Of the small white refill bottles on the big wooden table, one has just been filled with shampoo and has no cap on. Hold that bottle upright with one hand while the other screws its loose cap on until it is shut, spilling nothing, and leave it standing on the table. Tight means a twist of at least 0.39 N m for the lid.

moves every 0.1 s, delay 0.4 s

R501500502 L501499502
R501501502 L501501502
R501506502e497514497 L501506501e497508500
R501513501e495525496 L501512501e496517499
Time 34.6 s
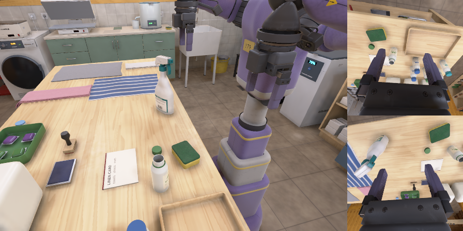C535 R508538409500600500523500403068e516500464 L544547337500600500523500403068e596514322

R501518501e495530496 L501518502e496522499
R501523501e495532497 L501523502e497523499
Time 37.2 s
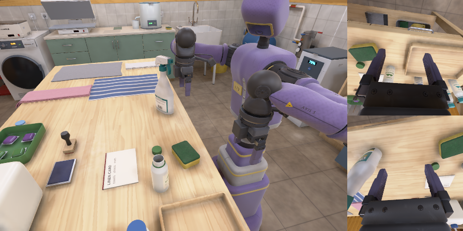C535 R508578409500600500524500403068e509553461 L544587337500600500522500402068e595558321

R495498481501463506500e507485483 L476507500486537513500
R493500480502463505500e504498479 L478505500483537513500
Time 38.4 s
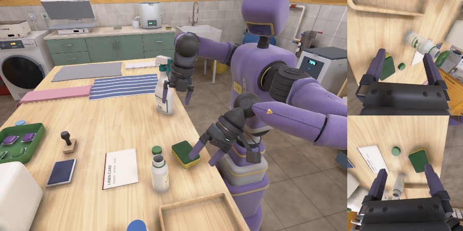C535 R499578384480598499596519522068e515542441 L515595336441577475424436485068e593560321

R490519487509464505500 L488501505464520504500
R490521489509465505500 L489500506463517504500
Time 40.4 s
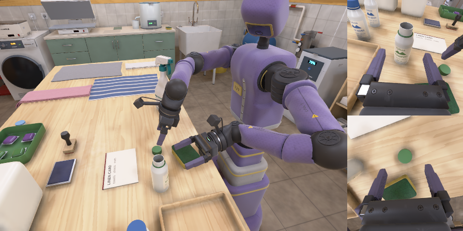C535 R485604372468595498494500600068e518557427 L502596342408517464463500593068e581568321

R501500502500500500496 L500500501
R500504500 L497503500
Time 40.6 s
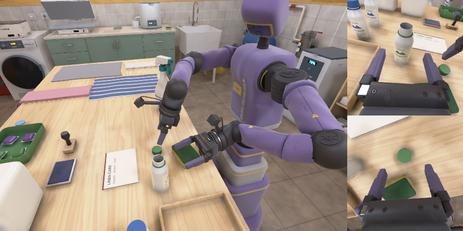C535 R485603372468595498494500600068e518557428 L502596342408517464463500593068e581568321

R499509498500499500487 L493508498
R497516498500498500500 L487514494
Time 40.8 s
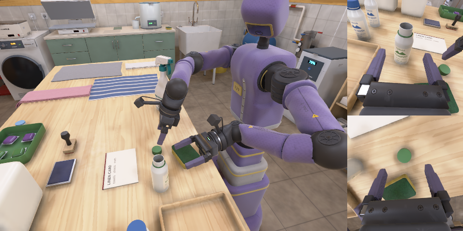C535 R485603372468595498494500600068e518557428 L502596342408517464463500593068e581568321

R496521499500497500497 L482518492500500499500
R496523502500497500500 L478519492
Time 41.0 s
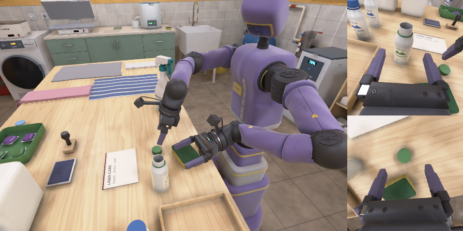C535 R485604372468595498494500600068e518557427 L502596342408517464463500593068e581568321

R497522504 L477517491
R499518504 L480513492
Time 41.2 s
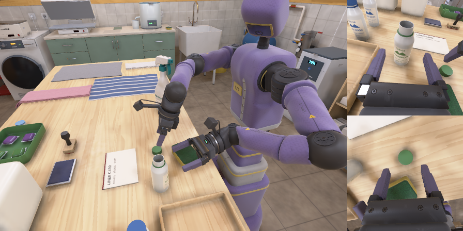C535 R485607371468595498493500600055e519558426 L500599341408517464463500593068e580569322

R500514503 L483508493
R501509503 L488503495
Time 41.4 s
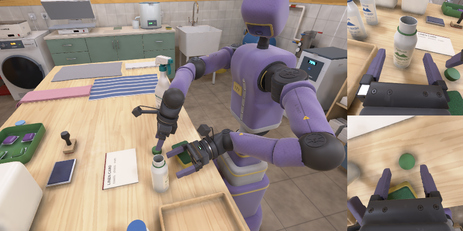C535 R483612371469595498491500600052e520561424 L495603339409518464463500593068e577570322

R502504503500500500460 L493501497500500500460
R503502503500500500460 L497499500500500500460
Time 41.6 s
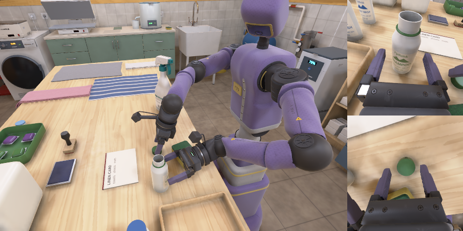C535 R482617371469595497490500600052e520564424 L489607337409518464463500593068e573572323

R503500503500500500460 L499499501500500500460
R502499503 L500499501500500500460
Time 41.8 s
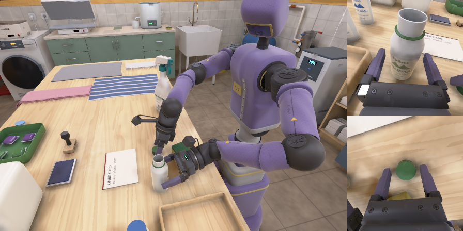C535 R482620371469595497490500600052e521566423 L486609335409518463463500593068e570573324

L501499501500500500490
R502499503500500500460 L501499501500500500490
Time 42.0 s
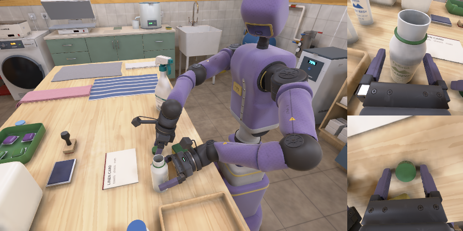C535 R482621371469595497490500600052e521567423 L484609334409518464463500593062e569573325

R502499503500500500465 L501499501500500500490
hold
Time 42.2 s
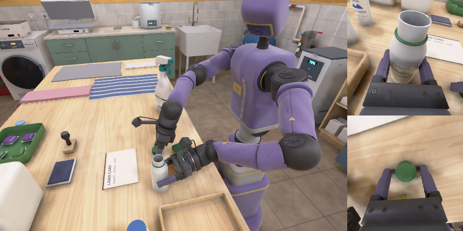C535 R482621371469595497490499600052e522567423 L484609334409518464463500593046e569573325

hold
hold
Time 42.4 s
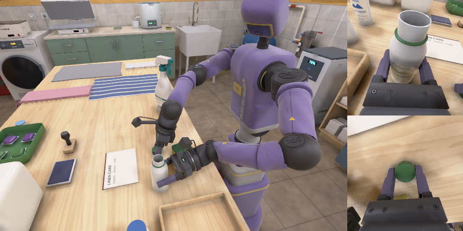C535 R482621371469595497490499600034e522567423 L484609334409518464463500593046e568573325

hold
hold
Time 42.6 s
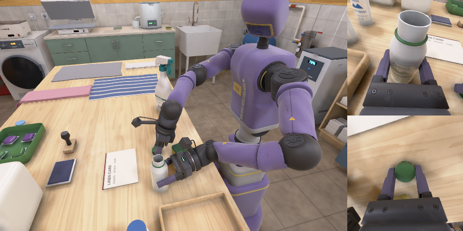C535 R482621371469595498490499600034e522567423 L484609334409518464463500593046e569573325

R503499504
hold
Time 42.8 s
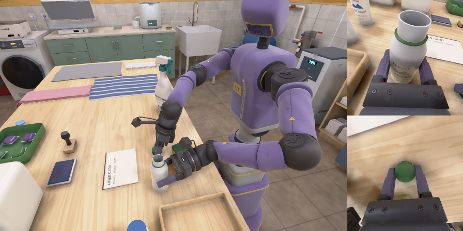C535 R482621371469595498490499600034e522567423 L484609334409518464463500593046e569573325

hold
R502498503
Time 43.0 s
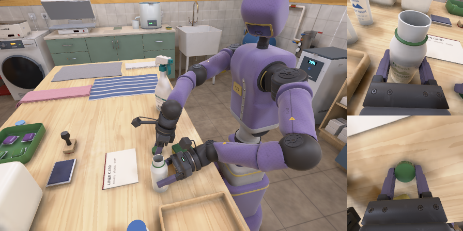C535 R482621371469595498490499600034e522567423 L484609334409518464463500593046e569573325

R503493502 L501498502
R504487501 L501496502
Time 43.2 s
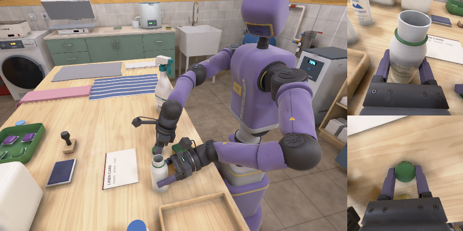C535 R482621371469595497490499600034e521567423 L484609334409518464463500593046e569573325

R504473499e502485497 L500491504499501500500
R505459499e501476497 L500487507499504500500e500493500
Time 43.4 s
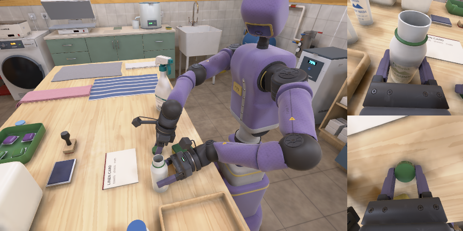C535 R482621371469595498490499600034e521567423 L484609334409518464463500593046e569573325

R507451502 L500484514500508500500
R508447507 L499482522500511500500
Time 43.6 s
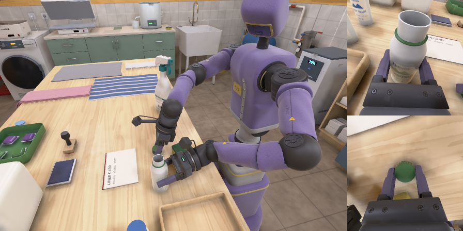C535 R482619371469595498490499600034e521567423 L484609334409518464463500593046e569573325

R508449512500500498500 L498483531500515501500
R508452515500500496500 L499485538500519501500
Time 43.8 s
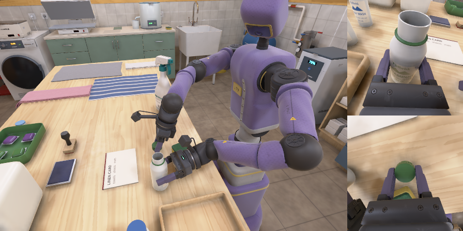C535 R483612370469595498490499600034e521563423 L484607335408518465464501593046e569573325

R507459516500501495500 L501488541500520500500
R507466517501502496500 L502490542500520500500
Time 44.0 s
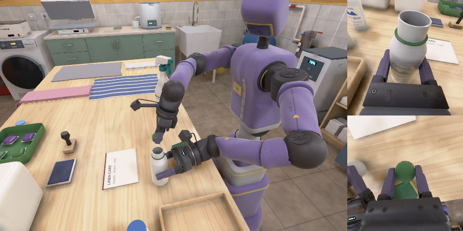C535 R484601370469595497490499600034e520557424 L484604339406518471471500596046e570570324

R507473516501503496500 L504492543500519500500
R506478516500503495500 L505493543500518500500
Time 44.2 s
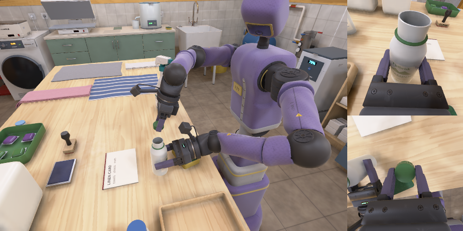C535 R485590372470595497490500599034e520551426 L483600346403518483483500599046e570569324

R506482516500502496500 L506494543500517500500
R506486514501502496500 L507495543500516500500e488499504
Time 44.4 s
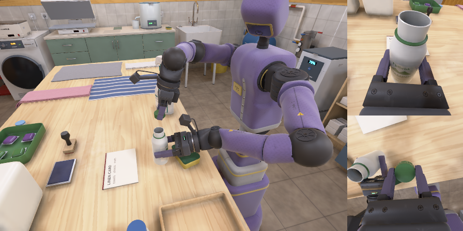C535 R486583375473596497491500600034e519546429 L483598352402518494494500600046e571568323

R506491512501501495500 L507496539500515500500e488498504
R507496509500500495500 L507497533500513500500e489499504
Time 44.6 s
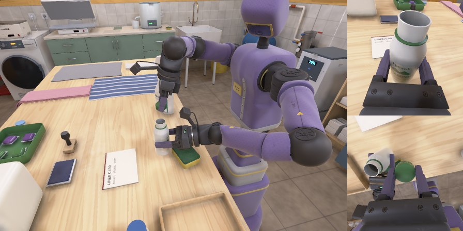C535 R488576378476597498493500600034e519543430 L485597364402518511511500599046e571568323

R506502506500500497500 L505498522500508500500
R505505503 L503499512500504500500
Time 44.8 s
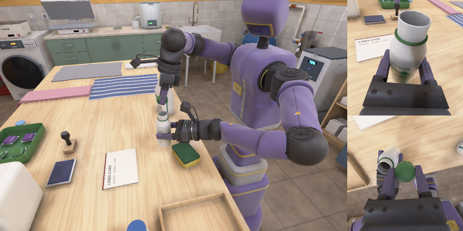C535 R489572381479598499494500600034e518541433 L486595373404518523524500597046e569568324

R504504502500500499500 L502499506
L502499503
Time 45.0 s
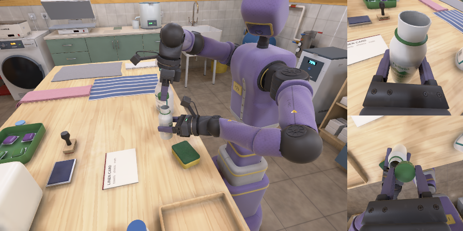C535 R490570383483599499495500600034e518540434 L487595381408518533534500594046e567567325

hold
hold
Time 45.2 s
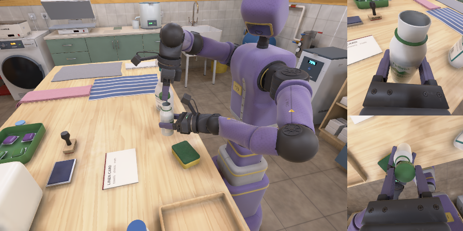C535 R491571384485599499495500600034e518540435 L488595384409518538538500592046e565567325

hold
hold
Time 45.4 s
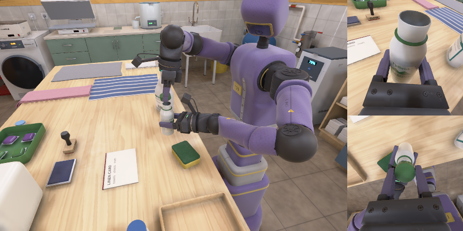C535 R491572384485599499495500600034e517541435 L488595385410518539539500592046e565567326

R501500501
hold
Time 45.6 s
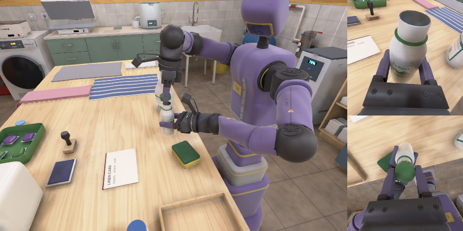C535 R491572384486599499495500600034e517541435 L489595385410518539539500592046e565567326

hold
R501500502
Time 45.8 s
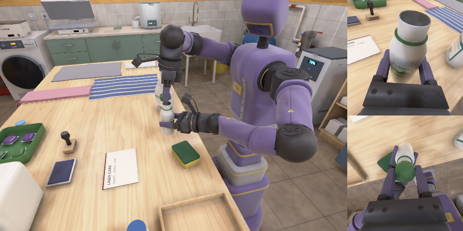C535 R491572384486599499495500600034e517541435 L489595385410518539539500592046e565567326

hold
hold
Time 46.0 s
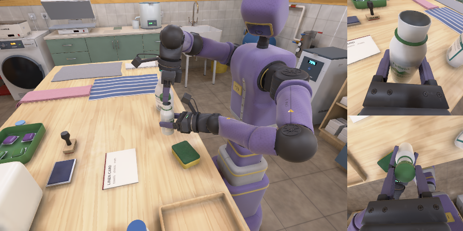C535 R491572384486599499495500600034e517541435 L489595385410518539539500592046e565567326

R502501502
R502502501
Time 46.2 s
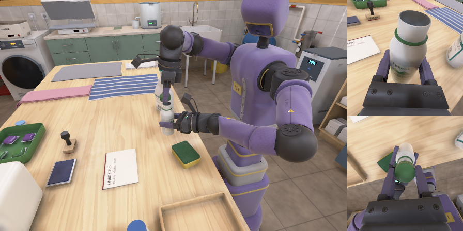C535 R491572383486599499495500600034e518541435 L489595385410518539539500592046e565567326

R502504501
R502504502
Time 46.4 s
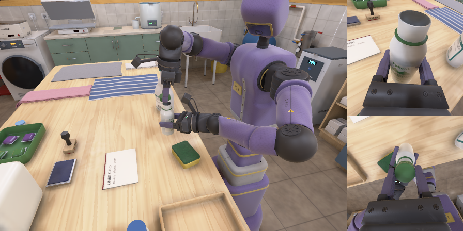C535 R491572383486599499495500600034e518541435 L489595385410518539539500592046e565567326

R502504502e501499500
R502504502e501500499
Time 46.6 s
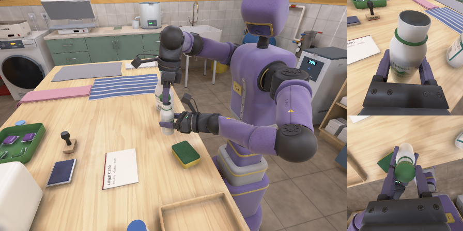C535 R491572383486599499495500600034e517541435 L489595385410518539539500592046e565567326

R502504503
R502504502
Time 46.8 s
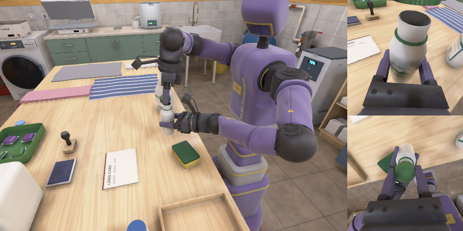C535 R491574383486599499495500600034e517542435 L489595385410518539539500592046e565567326

R503503502
R505502502
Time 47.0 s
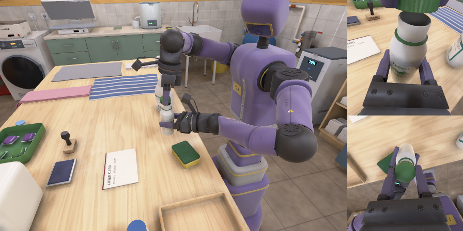C535 R491575383486599499495500600034e517541435 L489595385410518539539500592046e565568326

R505501503500500501500
R504501503500500503500
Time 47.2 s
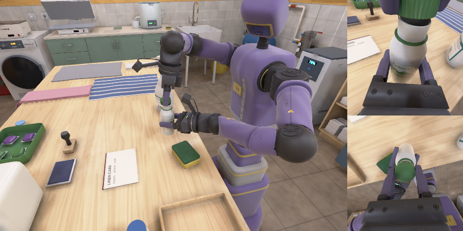C535 R491576383486599499495500600034e517542435 L489595385410518539539500592046e565568326

R503501502499500506500
R502502502499500508500
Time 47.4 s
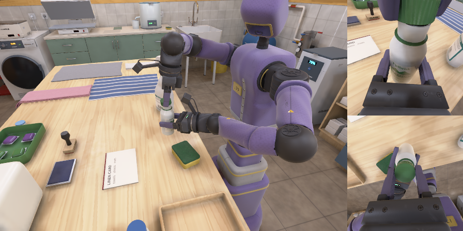C535 R491576383486599499495500600034e517542436 L489595385410518539539500592046e565568326

R501503502499500509500
R500503502499500508500
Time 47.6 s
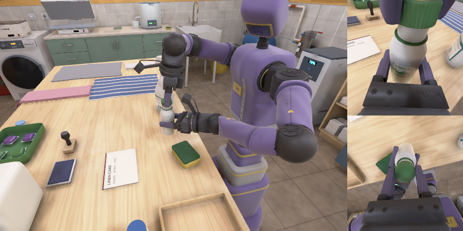C535 R492577383484599499495500600034e516542436 L489595385410518539539500592046e565568326

R500502501500500505500
R501502502500500502500
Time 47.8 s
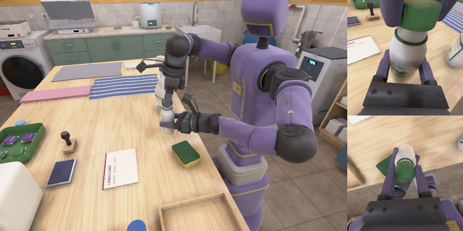C535 R492577383478598499495500600034e516542438 L489595385409518539539500592046e565568325

hold
hold
